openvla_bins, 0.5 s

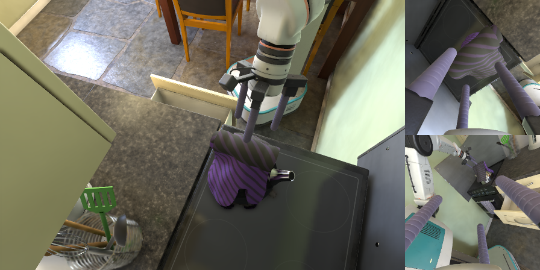R -61 -718 836, 28 88 -38, -96 24 -16, 116. L 116 -22 519, -9 77 63, -57 -56 60, 86. Camera 1633, -11 -43 -90

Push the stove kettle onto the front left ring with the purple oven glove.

128 128 128 128 128 128 255 126 158 151 128 128 128 189
